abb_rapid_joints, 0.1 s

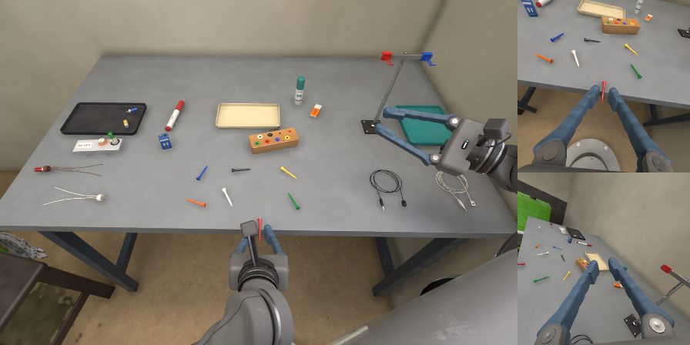R joints 131 48 133 119 45 123 100, 385 -451 207, 86 50 -7, 45 -69 57, 20. L joints 6 5 -74 121 119 98 15, 340 -145 28, 72 -34 -61, -43 -90 0, 18. Camera 107 -38 588, 55 -25 -80, -41 -91 0
T_ROB_R: MoveAbsJ [130.6,47.6,133.3,119.4,45.1,122.7,99.9], vmax, fine, tool0;
T_ROB_R: g_MoveTo 20.0;
T_ROB_L: MoveAbsJ [6.4,4.6,-73.6,120.5,119.1,97.6,15.3], vmax, fine, tool0;
T_ROB_L: g_MoveTo 18.0;

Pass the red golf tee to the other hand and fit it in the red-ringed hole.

T_ROB_L: MoveAbsJ [5.9,4.9,-73.6,117.7,119.7,94.9,18.5], vmax, fine, tool0;
